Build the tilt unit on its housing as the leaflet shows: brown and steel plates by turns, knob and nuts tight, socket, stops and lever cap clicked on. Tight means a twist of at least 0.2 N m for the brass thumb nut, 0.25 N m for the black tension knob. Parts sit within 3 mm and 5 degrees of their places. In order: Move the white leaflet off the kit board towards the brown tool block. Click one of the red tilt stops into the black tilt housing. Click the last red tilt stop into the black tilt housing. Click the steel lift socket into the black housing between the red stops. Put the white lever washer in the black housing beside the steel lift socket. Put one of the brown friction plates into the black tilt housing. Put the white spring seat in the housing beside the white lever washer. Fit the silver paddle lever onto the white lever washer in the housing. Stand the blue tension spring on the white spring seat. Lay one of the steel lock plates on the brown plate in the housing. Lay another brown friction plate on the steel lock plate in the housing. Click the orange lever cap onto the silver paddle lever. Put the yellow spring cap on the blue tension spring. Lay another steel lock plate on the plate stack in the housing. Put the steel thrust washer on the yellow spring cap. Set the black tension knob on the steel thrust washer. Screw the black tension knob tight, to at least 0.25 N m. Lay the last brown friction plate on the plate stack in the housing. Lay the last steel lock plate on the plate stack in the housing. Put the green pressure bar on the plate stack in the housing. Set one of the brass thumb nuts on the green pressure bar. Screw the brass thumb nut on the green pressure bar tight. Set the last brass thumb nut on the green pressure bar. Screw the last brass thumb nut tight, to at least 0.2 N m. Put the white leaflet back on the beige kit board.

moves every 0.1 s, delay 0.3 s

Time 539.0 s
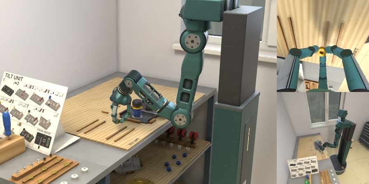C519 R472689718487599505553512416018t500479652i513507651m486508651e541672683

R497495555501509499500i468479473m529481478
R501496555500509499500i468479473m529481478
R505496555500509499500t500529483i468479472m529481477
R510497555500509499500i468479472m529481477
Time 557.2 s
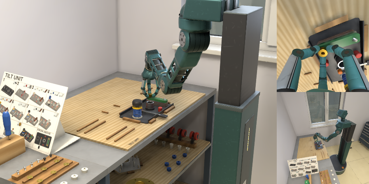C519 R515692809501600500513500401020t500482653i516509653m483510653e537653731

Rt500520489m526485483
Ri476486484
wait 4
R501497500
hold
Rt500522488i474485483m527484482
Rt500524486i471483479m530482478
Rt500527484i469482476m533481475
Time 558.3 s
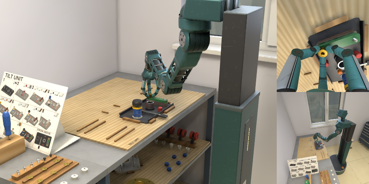C519 R515692809501600500513500401018t500483652i515509652m484509652e537653731

R500497500500503500500t500528483i467481474m534480473
R500498500500519500500t500528482
R500498500500537500500
R500497500501546500500
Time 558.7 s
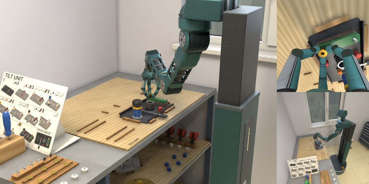C519 R515692809501600500513500401018t500483652i515508652m485509652e537653731

R500497500500548500500
R500497500500548500500
R500498501500548499500
R500498501500548499500
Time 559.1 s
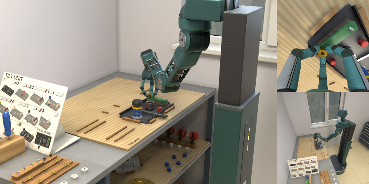C519 R515692809500600500461500408018t500483652i515508652m485509652e532649734

R501497500500547499500
R501497501500544500500
R500498501500541500500
R501497500500531500500
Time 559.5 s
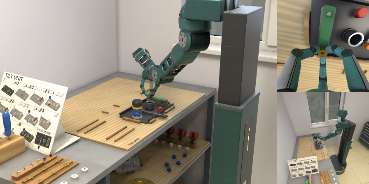C519 R515692809500600499411500454018t500483652i515508652m485509652e526637742

R501497500500515500500
hold
hold
Rt500522488i474485482m526484482
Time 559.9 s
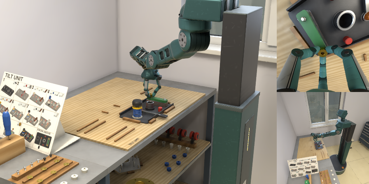C519 R514692809500600500400500504018t500483652i515508652m485509652e523624750

Rt500508496i491494495m510494495
Rt500499500i501500500m499500500
R501498500500496500500t500499500
R501499500500483501500t500498500i501500500m499500500
R500500499500469501500i500500499m499501499
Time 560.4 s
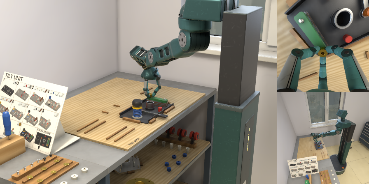C519 R514692809500600500400500504020t500482652i516509652m484509653e523624750

R500501499500460500500t500497500i501500499m497501500
R500501499500455500500m498501500
R500501499500453500500
R500501499500452500500t500499500i501501500m499501500
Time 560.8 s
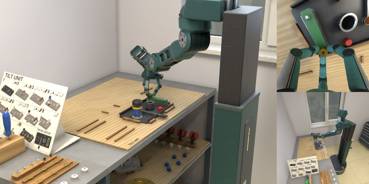C519 R515691809500600500403500474024t500480652i518511653m482510652e526636743

R500500500500452500500t500499500
R501500500500452500500i501501500m499501500
R501500500501452500500
R501500500501452500500
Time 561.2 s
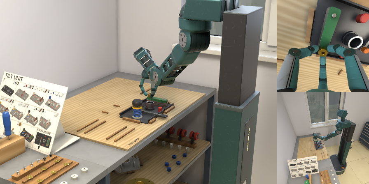C519 R514691809500600499449499414029t500477652i519511652m480511652e531648735

R501500500500465500500
R500500500500483500500
hold
hold
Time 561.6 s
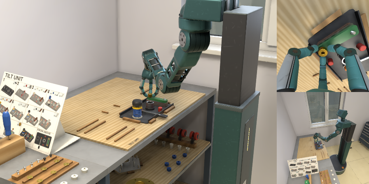C519 R515691809501600500510500400030t500477652i520512652m480512652e537653731

hold
hold
hold
R501501499
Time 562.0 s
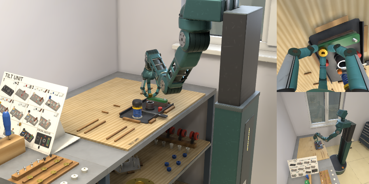C519 R515691809501600500514500401030t500477652i520512652m480512652e537653731

hold
R500501499
hold
hold
Rt500503500i498499500m503498500
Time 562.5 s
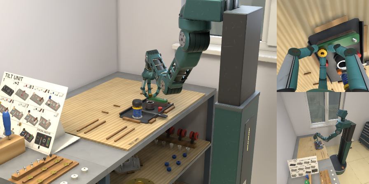C519 R515692808501600500513500401030t500477652i520512652m480512652e537653731

Rt500505500i497498500m504498500
Ri497498500m504498500
Ri496498500m504497500
Rt500499500i496498500m502499500
Rt500501499i501500500
Rt500513494i487492492m515491491
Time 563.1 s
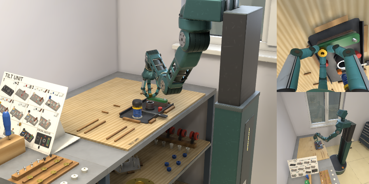C519 R515692809501600500513500401022t500480653i517510652m483510653e537653731

Rt500524488i474485482m528484481
Rt500529483i467481474m534480472
hold
Rt500525485i472483479m530482477
Rt500520490i478487486m524486484
R500499500m525485484
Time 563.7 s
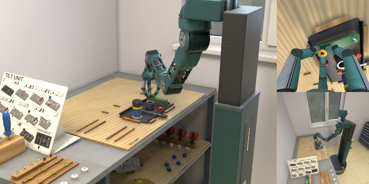C519 R515692808501600500513500401018t500482652i515509651m485509652e537653731

Rm525485483
Rt500520489m525485483
R500499501
R500498501
hold
Rm525485483
Rm525485483
Rt500524487i473484481m529483479
R500499501500510500500t500527485i470482477m532481475
R500499500500526500500t500528483i469481475m533480473
R500498500500537500500m534480473
R500498501500540500500t500525486i472483479m530481477
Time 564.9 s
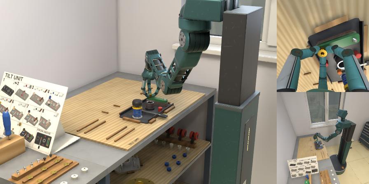C519 R515692809501600500512500401018t500482652i515508651m485509652e537653731

R500498501500540500500t500526484i470482477m532481474
R500498501501540500500t500527483i469482475m533480473
R500498501501530499500m533480473
R500498501500514499500m533480473
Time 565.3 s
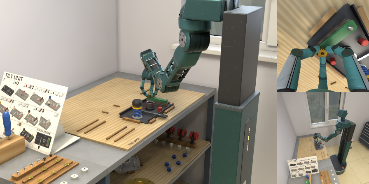C519 R515692808500600499462499408018t500483652i515508651m485509652e532649734

hold
hold
R500498501500516500500
R500498501500532500500
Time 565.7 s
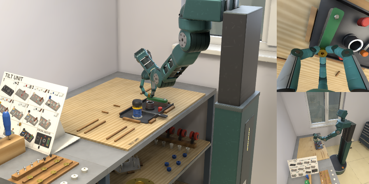C519 R515692808501600500433500426018t500483651i515508651m485509652e529646736

R500498501500540500500
R500498501500540500500
R501498501500538500500
R501498501500535500500
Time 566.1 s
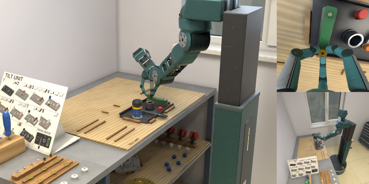C519 R515692808500600500414500449018t500483651i515508651m485509652e526639741

R501498501500525500500
R501498501500512500500
hold
hold
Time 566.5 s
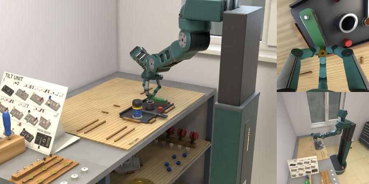C519 R514692809500600500400500499018t500483652i515508651m485509652e524626749

Rt500525486i471483479m530481477
Rt500512494i486492492m515491491
Rt500499500i499500500m500500501
R501499501499497500500i501500500m499500500
R501499501499483500500t500499500i501500500m499501500
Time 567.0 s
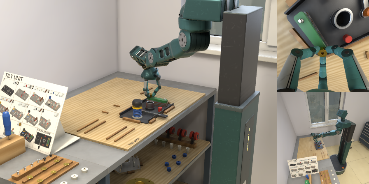C519 R514692809500600500400500504018t500482652i515509651m485509652e523624750

R501500500500469500500t500499499i501500499m499501499
R500501499500460501500t500498500i500500499m498501500
R500500498500455500500t500498500i500500499m498501500
R501500499500452500500t500499500i500500499
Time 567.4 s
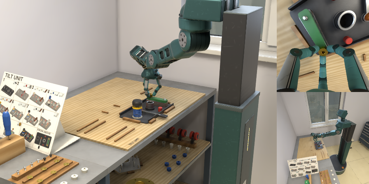C519 R515691809500600500403500475024t500480652i518511652m483510652e525631746

R500501499500452500500
R501501500500452500500
R500501500500453500500
R501500499500452500500t500499500i501501501m499501500
